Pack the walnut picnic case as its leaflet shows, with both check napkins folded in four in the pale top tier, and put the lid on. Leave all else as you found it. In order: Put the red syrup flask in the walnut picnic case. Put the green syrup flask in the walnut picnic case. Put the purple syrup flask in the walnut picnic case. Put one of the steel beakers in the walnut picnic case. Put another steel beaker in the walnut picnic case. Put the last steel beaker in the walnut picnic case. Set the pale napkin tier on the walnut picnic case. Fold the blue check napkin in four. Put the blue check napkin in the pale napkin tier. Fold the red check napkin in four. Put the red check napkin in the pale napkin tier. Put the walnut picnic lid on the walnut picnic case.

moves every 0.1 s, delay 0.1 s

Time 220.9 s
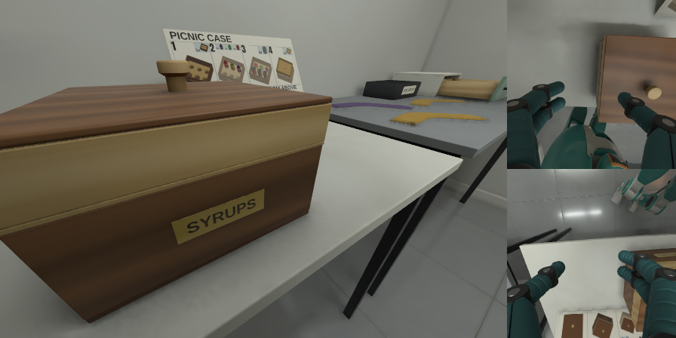C530 R560482299500600500412500452069t500456645i512543646m488543647e623438261 L440476300500600500587500549069t500544646i512457647m488457647e378430260 E500530

done
